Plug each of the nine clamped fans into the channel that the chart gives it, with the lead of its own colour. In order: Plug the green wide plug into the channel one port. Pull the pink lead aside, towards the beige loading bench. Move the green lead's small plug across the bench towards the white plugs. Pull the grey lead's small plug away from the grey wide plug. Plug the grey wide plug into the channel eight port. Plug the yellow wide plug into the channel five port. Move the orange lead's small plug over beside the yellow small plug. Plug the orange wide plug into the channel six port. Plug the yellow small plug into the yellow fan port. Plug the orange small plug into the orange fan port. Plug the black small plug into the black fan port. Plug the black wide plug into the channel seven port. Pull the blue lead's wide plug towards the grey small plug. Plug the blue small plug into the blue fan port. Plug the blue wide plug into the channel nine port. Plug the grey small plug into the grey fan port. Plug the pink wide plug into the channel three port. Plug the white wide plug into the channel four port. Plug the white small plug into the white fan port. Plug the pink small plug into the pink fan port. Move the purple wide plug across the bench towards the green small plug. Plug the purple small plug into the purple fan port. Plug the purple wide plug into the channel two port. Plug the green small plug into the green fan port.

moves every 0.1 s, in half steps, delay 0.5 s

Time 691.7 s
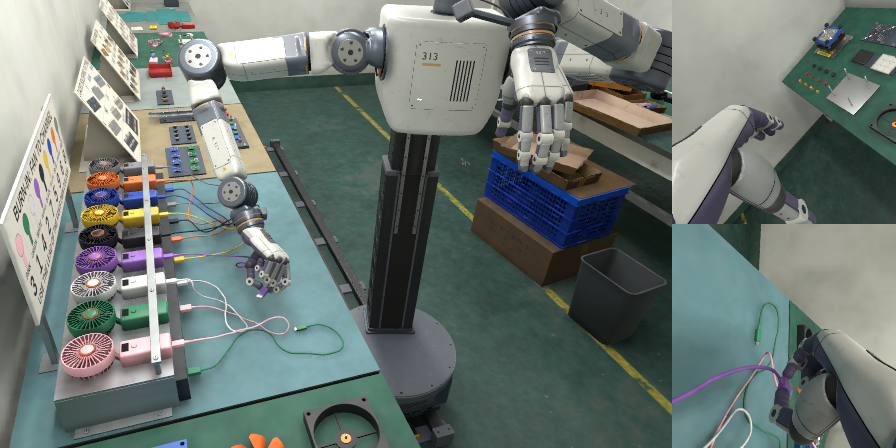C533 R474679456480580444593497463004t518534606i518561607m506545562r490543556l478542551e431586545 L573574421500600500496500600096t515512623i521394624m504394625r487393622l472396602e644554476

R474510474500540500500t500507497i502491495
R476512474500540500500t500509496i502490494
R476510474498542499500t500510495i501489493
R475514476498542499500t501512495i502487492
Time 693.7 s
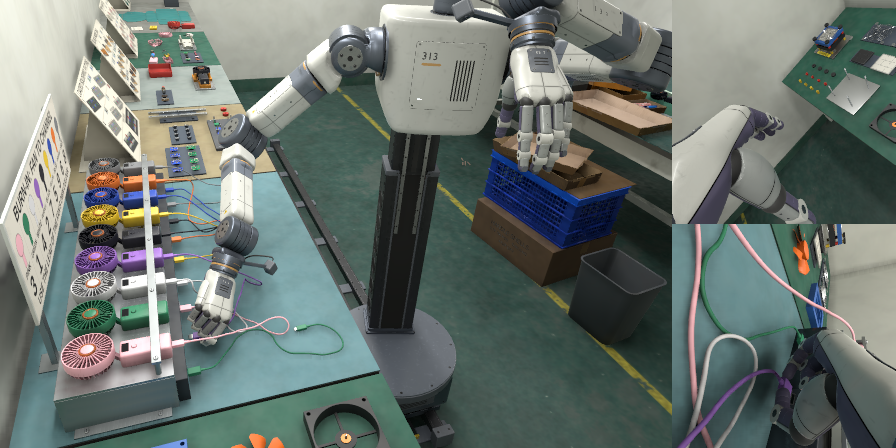C533 R443694438446581479529495405004t517534606i518560608m506545562r490543556l478542551e451631549 L573574421500600500496500600096t515512623i521394624m504394625r487393622l472396602e644554476

R498500499
hold
hold
R498500499498502499500
R496500498
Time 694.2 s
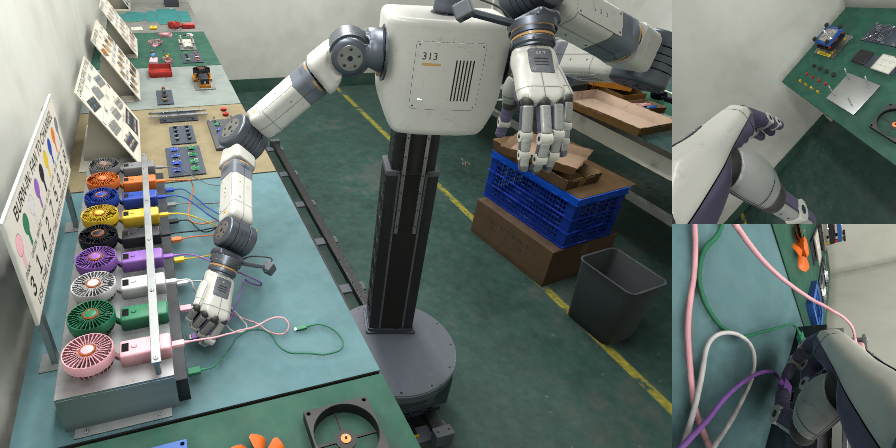C533 R442694437446581479529495404004t517534606i519560608m506545562r490543556l478542551e452631548 L573574421500600500496500600096t515512623i521394624m504394625r487393622l472396602e644554476

R496500498498502499500
hold
R496500498
hold
R496500498
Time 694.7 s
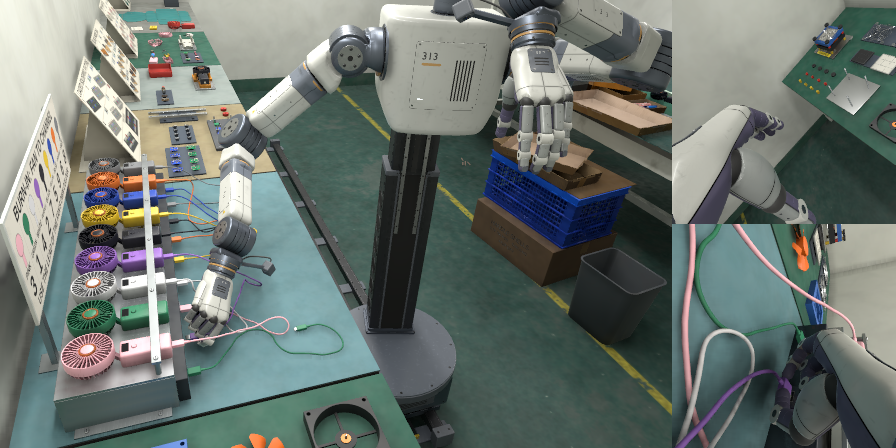C533 R441694437446581479528494404004t517533606i519560608m506545562r490543556l478542551e452631548 L573574421500600500496500600096t515512623i521394624m504394625r487393622l472396602e644554476

R496500498
R494500499
R493500501
R493500501t501510496i502489493
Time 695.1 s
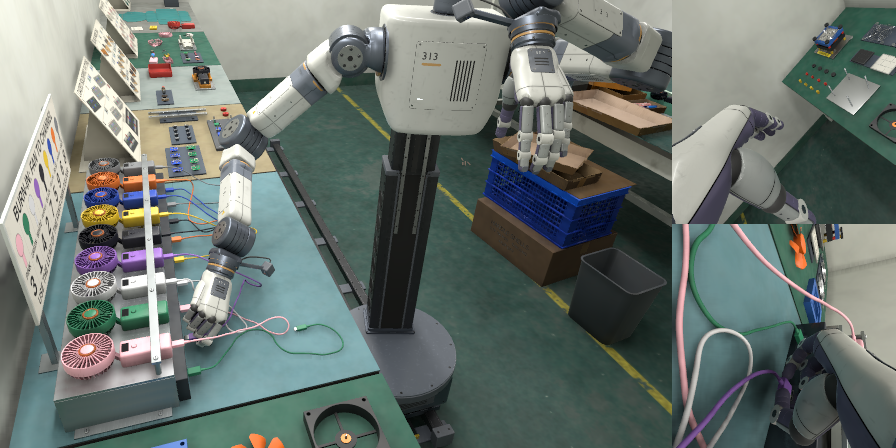C533 R441694437446581479527493404004t517533606i519560608m506545562r490543556l478542551e452631548 L573574421500600500496500600096t515512623i521394624m504394625r487393622l472396602e644554476

R491502500t501512495i502487492
Rt502514493i503485491
R489502500t502516492i503484490
Rt502518490i504482488
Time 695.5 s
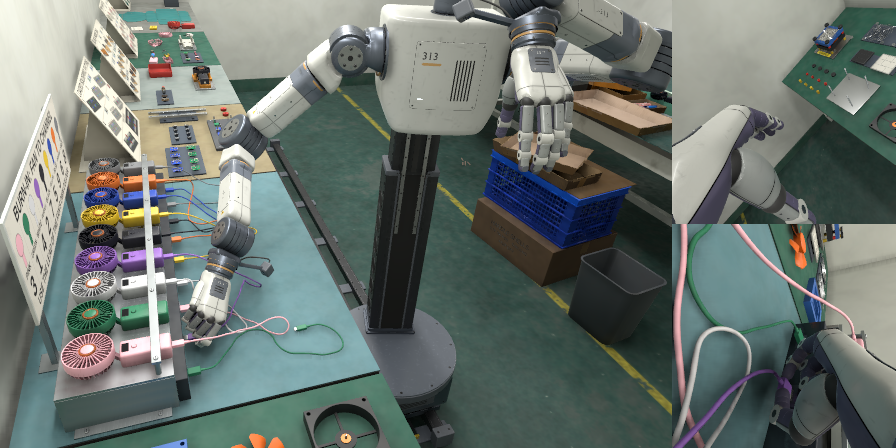C533 R440694437446581479528493404004t517533606i519560608m506545562r490543556l478542551e452631548 L573574421500600500496500600096t515512623i521394624m504394625r487393622l472396602e644554476

Rt502519490
hold
hold
hold
